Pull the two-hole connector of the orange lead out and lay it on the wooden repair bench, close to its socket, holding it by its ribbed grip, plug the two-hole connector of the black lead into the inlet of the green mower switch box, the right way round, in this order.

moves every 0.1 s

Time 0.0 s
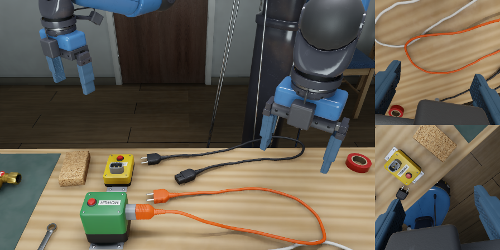C535 R432588415500600500417500555094e480549476 L545588352500600500417500555094e581554419

hold
R499498499 L497499501500501500500
R497494497499500501500 L492498501500503501500
R494488493498500502500 L484497501499507501500
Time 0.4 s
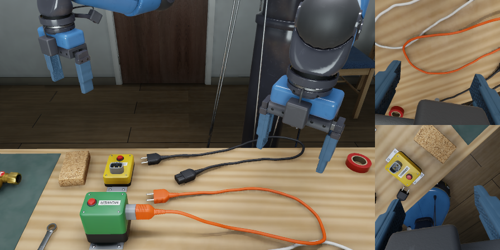C535 R431587414499600499417500555094e480549475 L543588352499600500419500558094e581554419

R491482489497500502500 L475495502499512502500
R489479486496500503500 L467494503499515503500
R489478486496500503500 L462493503498516503461
R491482489497500502500 L461492503498517503500
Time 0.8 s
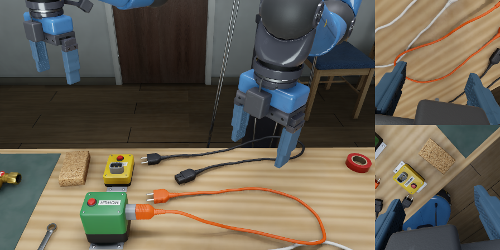C535 R426577408495600493417499555094e477545471 L528585353495600498435498576073e575551417

R494488493498500502500 L461492504499517503500
R497493496 L461493504499517503500
L461493504498517503500
L461492504498517503500
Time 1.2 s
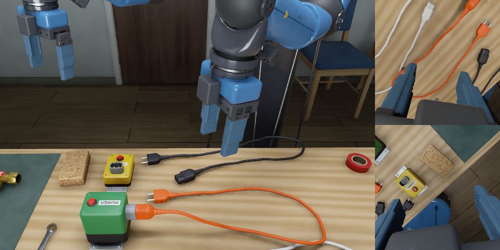C535 R425575406493599492417499555094e476544470 L510582355491600498457498590055e567547414

L461492504498517503500
L461492504498517504500
L461492504499517504500
L463493503499516503500
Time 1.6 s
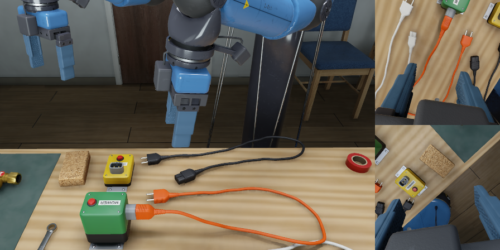C535 R425575406493599492417499555094e476544470 L493579356486599499482498598055e558541412

L467493503499515503500
L474494503499512502500
L483496502499507501500
L491498501499504501500
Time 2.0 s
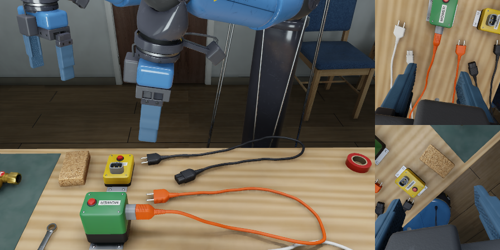C535 R425575406493599492417499555094e476544470 L482577357483599500498499600055e551535410

hold
hold
hold
hold
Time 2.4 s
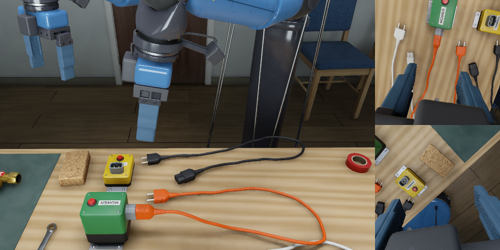C535 R425575406493599492417499555094e476544470 L482577357483599500499500600055e551534410

R500501500 L500501501
R500506500e500506500 L500506501e500507500
R500512500e500513500 L500512500e500514500
R500517500e500519500 L501517500e500519500
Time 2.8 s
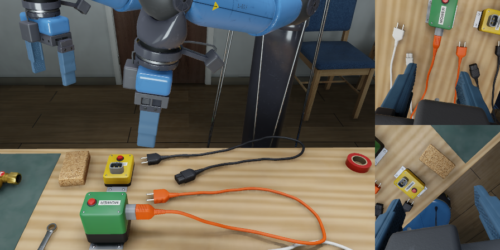C535 R425579406493599492417499555094e476547470 L482581358483599500499500600055e551537410

R500522500e500521501 L500522499e501521500
R500527500e501522502 L500527500e501522500
R500524500e501521501 L500523500e501521500
R500519500e500520500 L500520500e500520500
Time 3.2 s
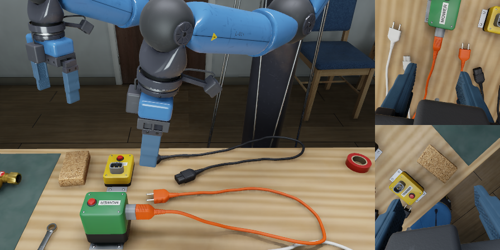C535 R425590406494600492417499555094e476556470 L482592357483599500499500600055e551547410

R500518500e500520500 L500518500e500520500
R500519500e500521500 L500519501e500521500
R501521500e500522501 L500521501e501522500
R500521500e500521501 L500522500e501521500
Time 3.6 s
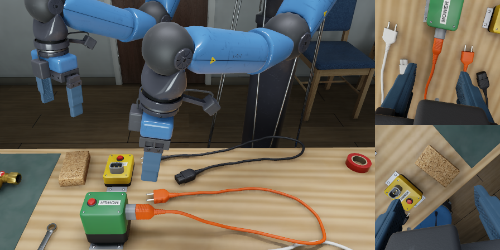C535 R425599406493599492417499555094e476566470 L482601358483599500499500600055e551556410

R500520500e500520501 L500520500e500520500
R500519501e500520501 L500518500e500520500
R500519501e500521501 L501519500e500520500
R500520500e500520500 L501520500e501521500
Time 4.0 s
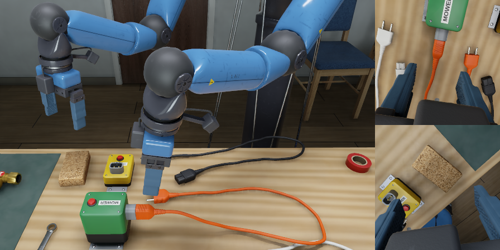C535 R425608406493599492417499555094e476575470 L482610357483599500499500600055e551565410

R500519500e500520500 L500520500e500520500
R501518500e500520500 L500519500e500520500
R500516500e499520500 L500515500e500520500
R500511500e499516499 L500510500e500516499
